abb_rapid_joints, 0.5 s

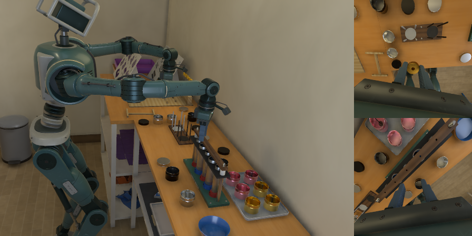R joints 106 47 -111 61 -77 88 -137, 565 -407 226, 0 -1 -100, -53 -85 1, 42. L joints 97 17 -91 74 95 -93 39, 532 67 233, 0 1 -100, -30 -95 -1, 29. Torso joints 434. Base. Camera 90 -1489 830, 28 86 -41, 96 -27 9
T_ROB_R: MoveAbsJ [105.6,47.4,-110.5,60.9,-77.2,87.7,-136.9], vmax, fine, tool0;
T_ROB_R: g_MoveTo 41.8;
T_ROB_L: MoveAbsJ [96.6,17.4,-90.8,73.8,95.4,-93.4,39.1], vmax, fine, tool0;
T_ROB_L: g_MoveTo 28.9;
Set_torso [434.2];
Set_base [0.0,0.0,0.0];

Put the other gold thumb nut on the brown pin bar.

T_ROB_R: MoveAbsJ [105.6,47.4,-110.6,60.9,-77.3,87.7,-136.8], vmax, fine, tool0;
T_ROB_L: MoveAbsJ [96.6,17.5,-90.7,73.8,95.5,-93.4,39.0], vmax, fine, tool0;
T_ROB_L: g_MoveTo 0.0;
Set_base [-16.4,28.1,7.1];
